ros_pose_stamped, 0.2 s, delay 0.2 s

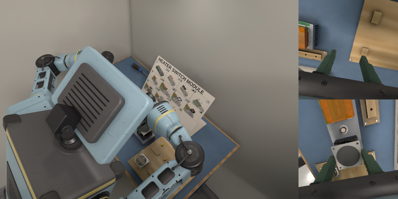R 444 38 102, 0 0 -100, 100 -3 0, 59. L 445 355 127, 1 -1 -100, 2 100 -1, 55. Base. Camera 90 -377 973, 43 48 -76, 77 -64 4
right_pose: {position: {x: 0.4438, y: 0.0375, z: 0.1017}, orientation: {x: 0.716, y: 0.698, z: 0.001, w: 0.001}}
right_gripper: {position: 0.0588}
left_pose: {position: {x: 0.4450, y: 0.3546, z: 0.1266}, orientation: {x: 0.008, y: 1.000, z: -0.003, w: 0.003}}
left_gripper: {position: 0.0551}
base: {forward: 0.0000, left: 0.0000, turn_left: 0.000}

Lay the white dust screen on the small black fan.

right_pose: {position: {x: 0.4438, y: 0.0371, z: 0.0898}, orientation: {x: 0.716, y: 0.698, z: 0.003, w: 0.000}}
right_gripper: {position: 0.0488}
left_pose: {position: {x: 0.4450, y: 0.3545, z: 0.1266}, orientation: {x: 0.008, y: 1.000, z: -0.003, w: 0.003}}
base: {forward: 0.0000, left: -0.0001, turn_left: 0.000}
